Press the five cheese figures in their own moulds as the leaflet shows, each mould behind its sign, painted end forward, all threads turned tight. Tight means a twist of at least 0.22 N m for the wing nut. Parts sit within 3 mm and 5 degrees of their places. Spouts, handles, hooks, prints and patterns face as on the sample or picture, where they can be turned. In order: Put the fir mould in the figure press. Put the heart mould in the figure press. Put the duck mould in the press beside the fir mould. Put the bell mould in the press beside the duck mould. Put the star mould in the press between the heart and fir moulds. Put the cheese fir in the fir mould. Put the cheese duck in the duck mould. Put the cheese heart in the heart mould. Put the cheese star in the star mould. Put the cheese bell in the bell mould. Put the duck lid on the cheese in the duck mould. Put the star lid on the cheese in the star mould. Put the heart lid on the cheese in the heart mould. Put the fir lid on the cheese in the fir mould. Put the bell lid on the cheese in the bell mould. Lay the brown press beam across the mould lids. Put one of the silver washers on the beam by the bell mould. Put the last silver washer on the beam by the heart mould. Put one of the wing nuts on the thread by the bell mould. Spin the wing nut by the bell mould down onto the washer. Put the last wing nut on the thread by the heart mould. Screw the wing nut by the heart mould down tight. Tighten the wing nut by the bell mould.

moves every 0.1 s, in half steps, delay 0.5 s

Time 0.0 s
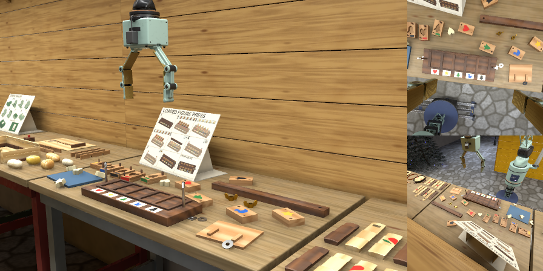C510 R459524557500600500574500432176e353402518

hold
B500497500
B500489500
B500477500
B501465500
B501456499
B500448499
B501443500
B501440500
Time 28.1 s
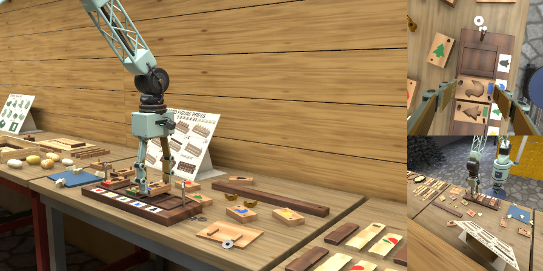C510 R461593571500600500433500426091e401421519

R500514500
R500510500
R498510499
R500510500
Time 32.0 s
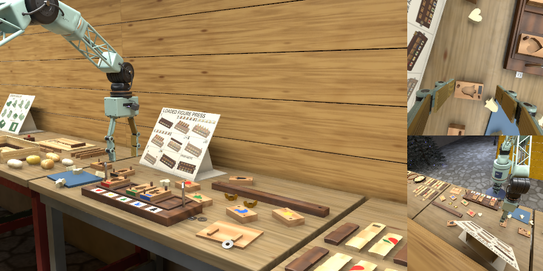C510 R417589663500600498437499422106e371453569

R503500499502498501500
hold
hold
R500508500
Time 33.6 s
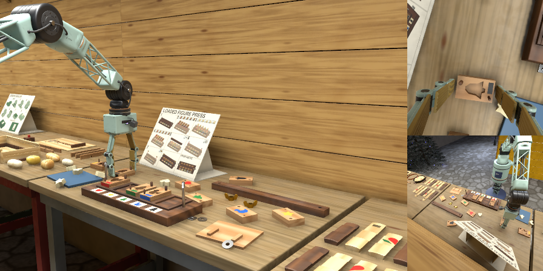C510 R415606668500600500438500422106e372464575

hold
hold
hold
hold
hold
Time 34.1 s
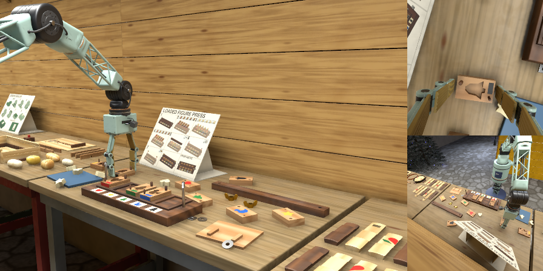C510 R415607668500600500438500422106e372464575

R500498500
R500486500
R502468496
R508438488
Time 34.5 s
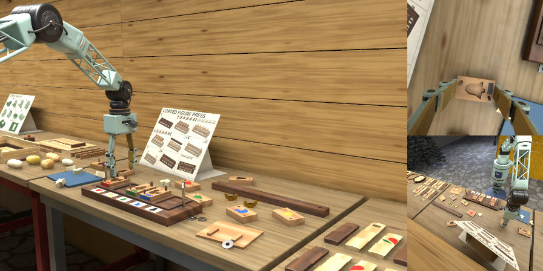C510 R415607668500600500438500422091e372464575

R513416475
R527412449
R542424425
R554450404
R559472393497502503500
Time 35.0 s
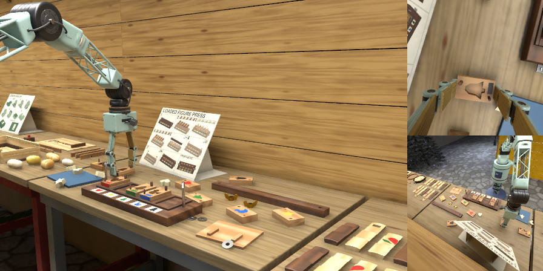C510 R415604668500600500438500422091e371462574

R562492390
R561498389496502500500
R561500389496504500500
R561498387
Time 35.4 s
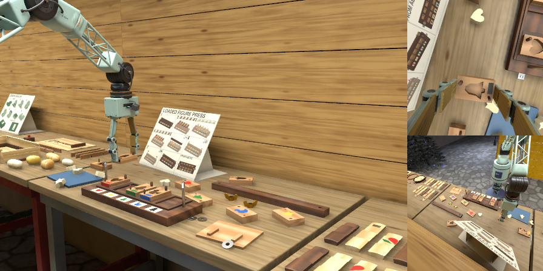C510 R420586658501600501438502422091e373446564

R563500388
R561500389496502500500
R562500390
R561500389496502498500
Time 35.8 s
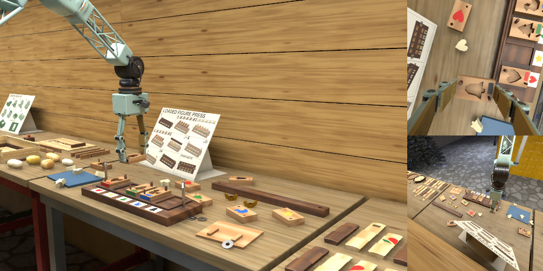C510 R433583634500600502437501422091e380434550

R562500390
R561500387496502498500
R562504390
R561508394496502500500
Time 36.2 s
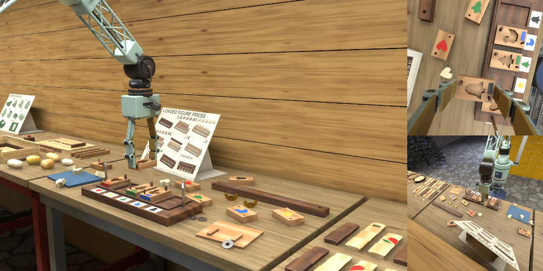C510 R447583610499600502435501424091e388426536

R555516402
R549526415498502499500
R534536439
R522540460
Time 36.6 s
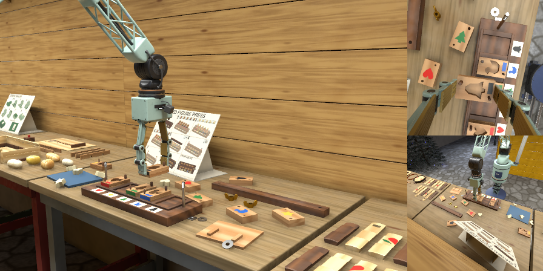C510 R460583586500600501435501424091e396420523

R511534481
R503524493
R500512500
hold
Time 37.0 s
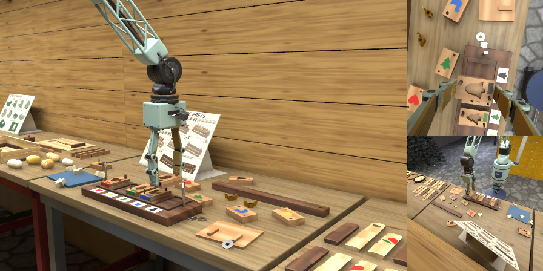C510 R472586564499600501434500425091e405420512

hold
hold
R500506500
R500512500
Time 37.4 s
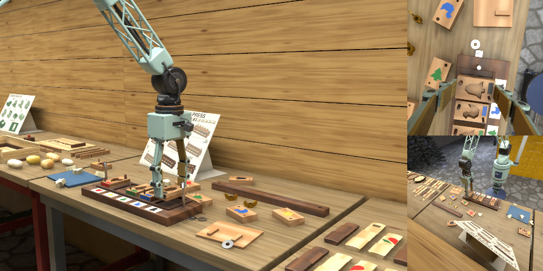C510 R475593559499600501433500425091e409423511

R500514500
R500514500
R500512500
R500512500
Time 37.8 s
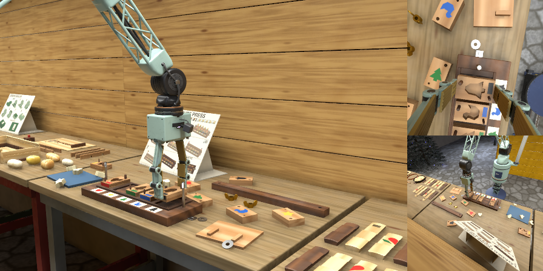C510 R475594559500600500433500425091e409423511

R500510500
R500508500
R500504500
hold
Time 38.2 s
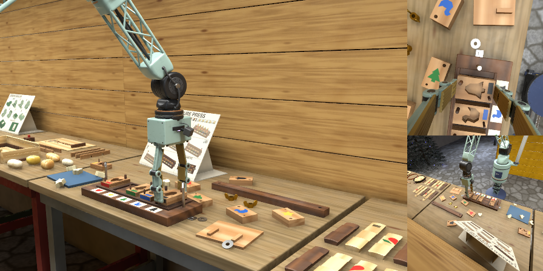C510 R475597559500600500433500425091e410425512

hold
R500500500500500500515
hold
hold
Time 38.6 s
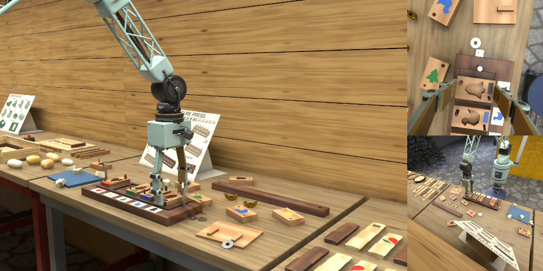C510 R475599559500600500433500425091e411426512

hold
hold
hold
R500498500
R500488500
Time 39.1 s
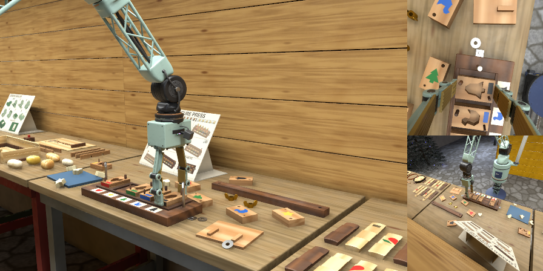C510 R475599559500600500433500425091e411426512

R498472504
R489454515500496500500
R479446532498490499500
R460454559498480499500
R446470587500472500500
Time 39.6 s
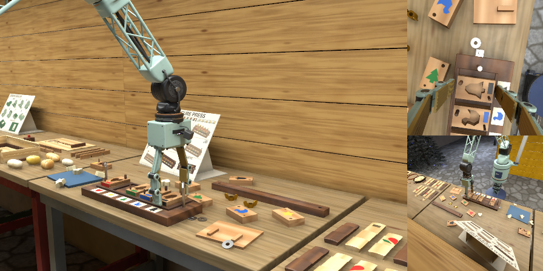C510 R475599559500600500433500425106e411426512

R437484601499468502500
R434492604499468502500
R434500604500468500500
R433500606502468501500
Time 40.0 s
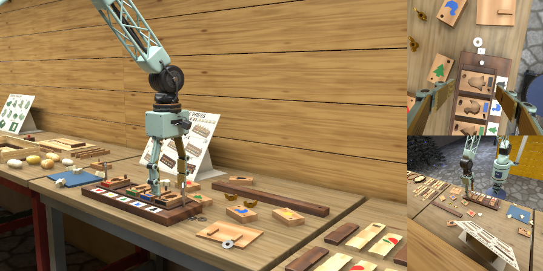C510 R473590562500600500436501423106e406421512

R431502605502466501500
R434502604504466502500
R434500604504468502500
R434500604504468502500
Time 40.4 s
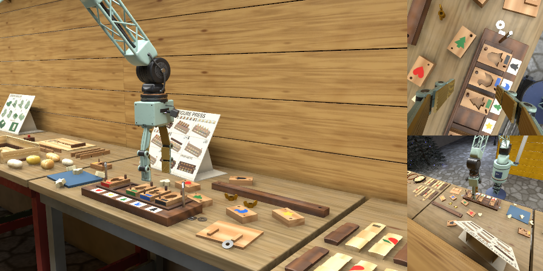C510 R460586582500600499455499411106e397421523

R433504606504468502500
R434502604504468502500
R436500605504466502500
R434502604502466501500
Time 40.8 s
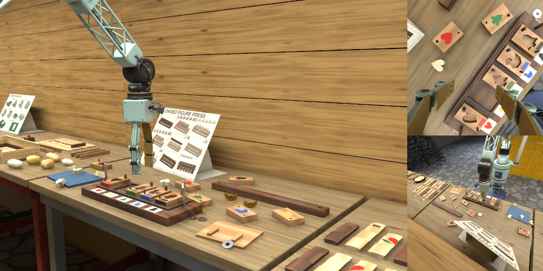C510 R445586605501600499479499402106e388425536

R435502602502468501500
R434502604504468502500
R436500605504468502500
R436500605504468500500
